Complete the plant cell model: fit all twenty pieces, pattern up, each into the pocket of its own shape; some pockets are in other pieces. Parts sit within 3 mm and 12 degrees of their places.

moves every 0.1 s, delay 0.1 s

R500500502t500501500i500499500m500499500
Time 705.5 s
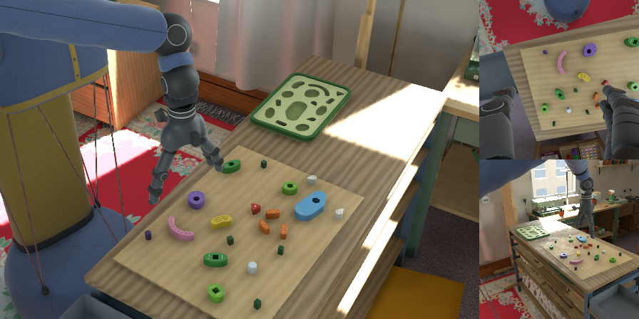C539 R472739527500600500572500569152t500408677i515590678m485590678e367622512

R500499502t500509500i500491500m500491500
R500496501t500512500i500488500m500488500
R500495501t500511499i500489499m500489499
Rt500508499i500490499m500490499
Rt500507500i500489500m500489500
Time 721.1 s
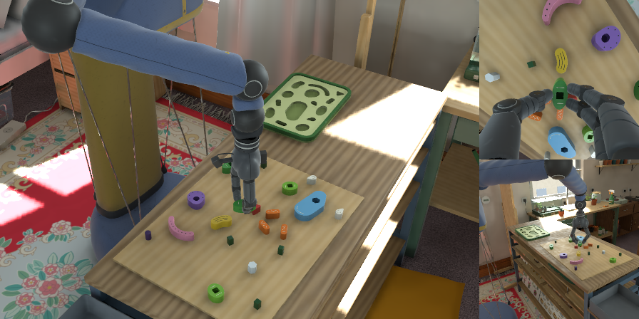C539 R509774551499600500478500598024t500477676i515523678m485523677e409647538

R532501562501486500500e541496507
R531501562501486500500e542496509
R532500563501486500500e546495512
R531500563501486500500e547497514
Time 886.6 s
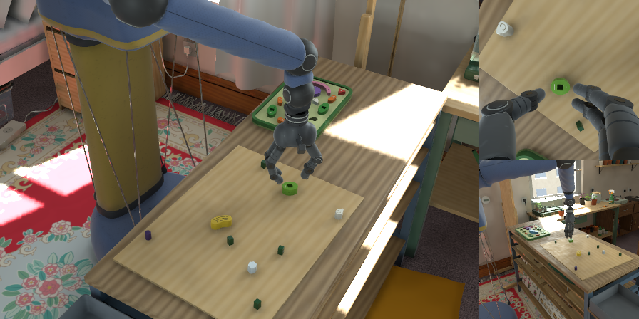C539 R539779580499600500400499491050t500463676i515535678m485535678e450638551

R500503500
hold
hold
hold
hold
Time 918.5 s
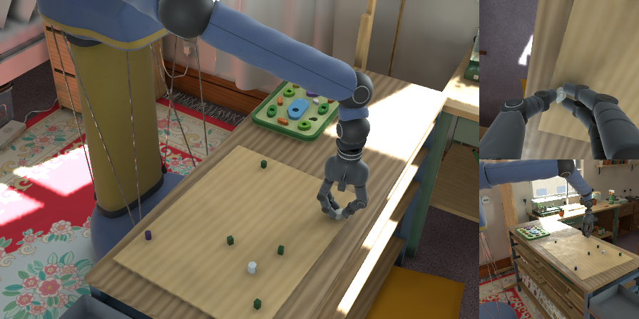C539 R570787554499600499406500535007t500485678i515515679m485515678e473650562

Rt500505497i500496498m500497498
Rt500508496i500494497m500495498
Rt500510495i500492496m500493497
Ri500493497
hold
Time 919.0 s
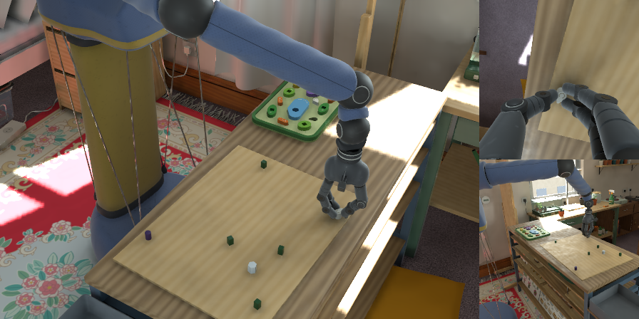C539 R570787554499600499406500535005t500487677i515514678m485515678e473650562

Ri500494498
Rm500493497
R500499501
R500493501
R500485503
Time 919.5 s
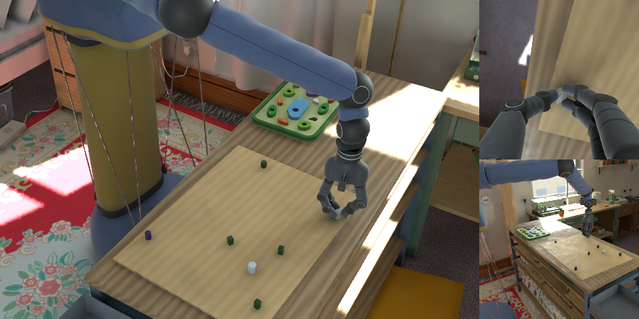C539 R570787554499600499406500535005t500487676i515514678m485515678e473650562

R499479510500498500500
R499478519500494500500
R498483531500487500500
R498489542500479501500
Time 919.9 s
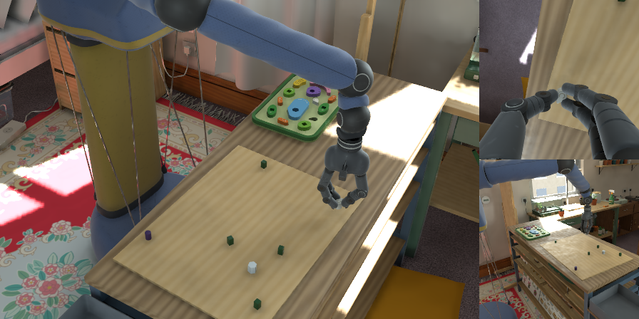C539 R570779557500600499405500531005t500487676i515514678m485515678e471645561

R498495549500472501500
R498499552500468500500e505491505
R497500551500467500500e506495505
R496501551500467501500
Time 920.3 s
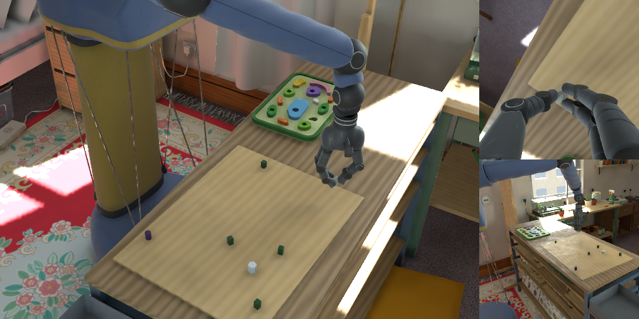C539 R569776576500600499400500493005t500487676i515514678m485515678e473639563

R497500553500466501500
R498500553500467500500
R498500553500466500500
R497500552500467500500
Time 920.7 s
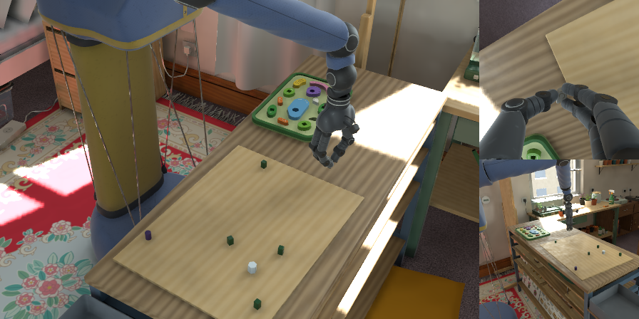C539 R567776598500600498416499446005t500487676i515514678m485515678e478635568

R497501551500467501500
R497501551500467501500e520484522
R498500552500467500500e520482524
R498500553500467500500
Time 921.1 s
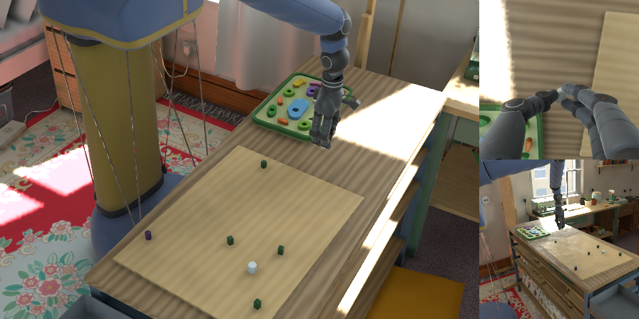C539 R565776620500600498452498413005t500487676i515514678m485515678e486630577

R497501553500467501500
R497500552500467501500
R497500550500468500500
R497501547500471500500
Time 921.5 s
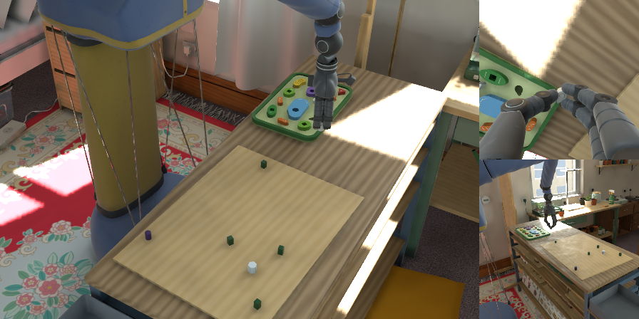C539 R564776642501600498499498400005t500487676i515514678m485515678e496625589

R497502542500477501500
R498503537500483501500
R499506530501489500500t500507498i500495499
R499508523501494500500t500505498i500496499m500495498
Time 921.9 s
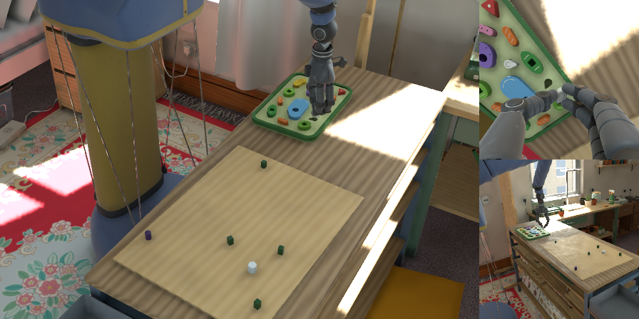C539 R562777659501600498534497406005t500487676i515514678m485515678e504623600

R499509513t500506498m500494498
R499510506m500495498
R500508502
hold
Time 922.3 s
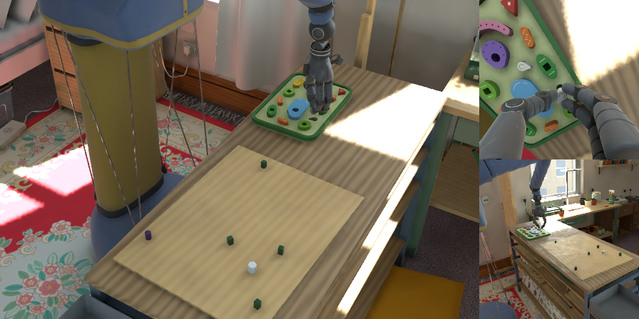C539 R562780665501600498539498408005t500487677i515514678m485515678e507625603

hold
hold
hold
R499502501499499500500
R499504501499497500500
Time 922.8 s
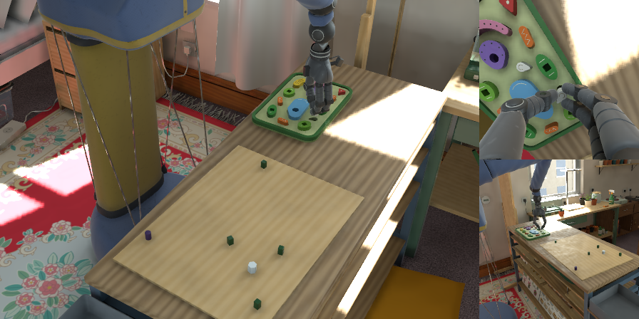C539 R562781665501600499539498408005t500487677i515514678m485515678e507626603

R499506502499495500500
R500507502499495499500
R500507501499495499500
R499506501499495500500e502494506
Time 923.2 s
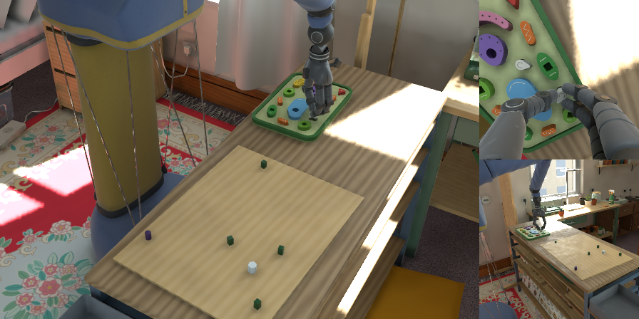C539 R562783666502600497545497411005t500487677i515514678m485515678e508627604

R499506502499497500500e502495505
R500506502
R500507501
R500507501
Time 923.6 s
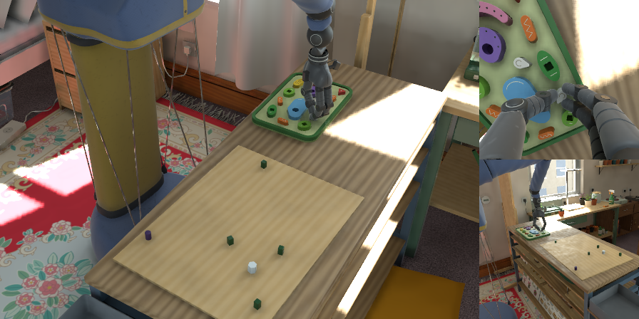C539 R562786666502600496548496413005t500487677i515514678m485515678e510627606

R500506501
hold
Ri500494498m500493498
Rt500507497
Rt500508497i500493497m500492497
R500501501
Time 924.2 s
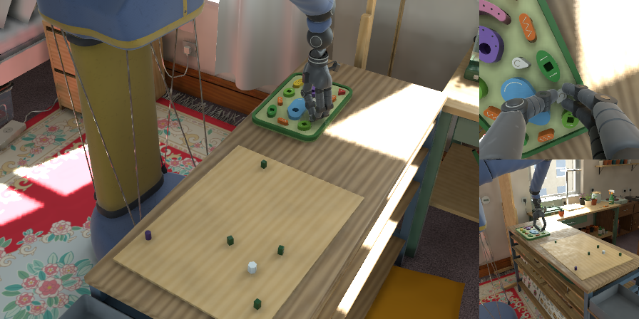C539 R562787666502600497548496413005t500487676i515514678m485515678e510628606

hold
hold
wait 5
Rt500507497i500495498m500494498
Rt500503499i500498499m500497499
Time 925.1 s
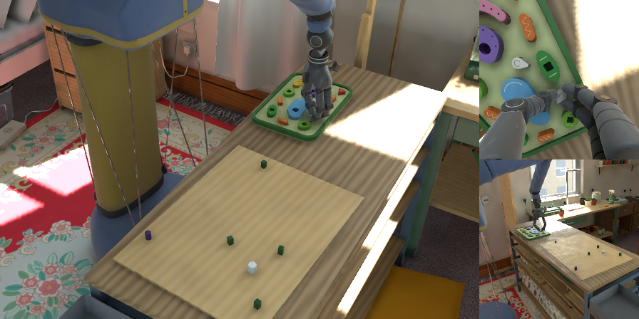C539 R562787666502600497548496413005t500487676i515514678m485515678e510628606

R500503501t500499500i500501500m500501500
Rt500498500i500502500m500502500
Rt500496500i500503500m500503500
Rt500495501i500504500m500504500
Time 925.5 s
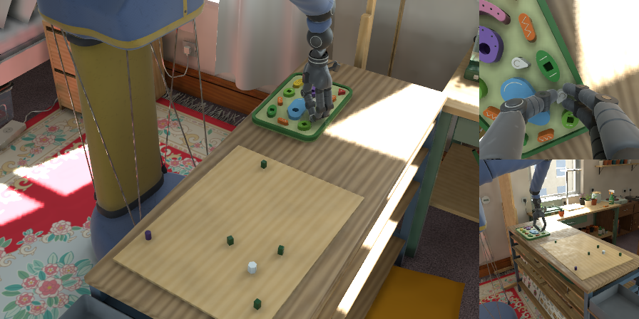C539 R562787665502600497548496413007t500487676i515516678m485517678e510628606

Rt500491501i500505500m500505500
Rt500490501i500505500m500505500
Rt500489501i500502500m500502500
Rm500499500
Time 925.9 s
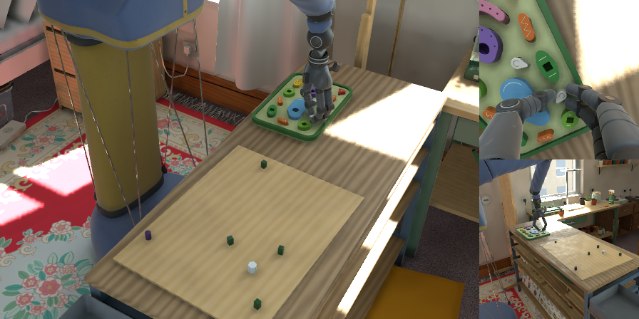C539 R562787665502600497548496413018t500481675i515521678m485522678e510628606

Rt500493502i500499500
Rm500498500
R499501502
R499495502
R499488501t500497502
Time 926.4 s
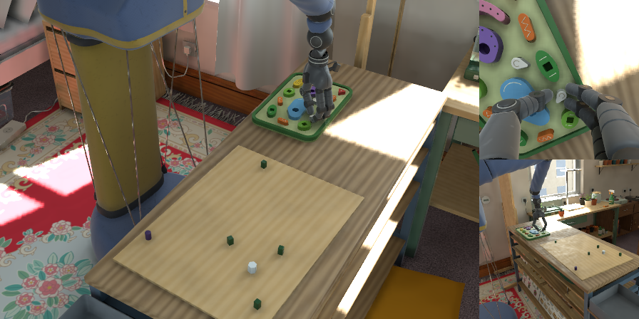C539 R562787665502600497548496413021t500477676i515520678m485520678e510628606

R498482493t500502500
R496480484500502500500t500504499
R493484472500506500500t500504499
R490491462500511500500
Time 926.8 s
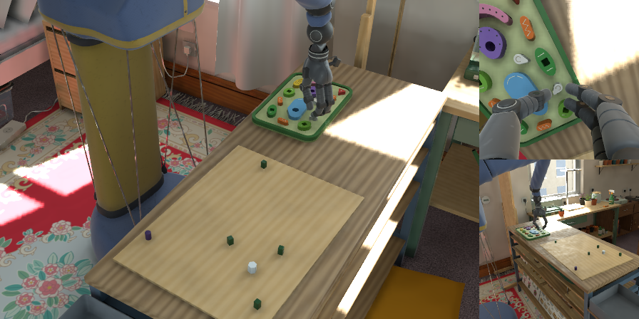C539 R561780662502600496547496412022t500476677i515520678m485520678e506623603

R488496452500517500500t500502500
R487499446500521500500e468496464
R486500440500525500500e464498462
R485500438500526500500e462500462
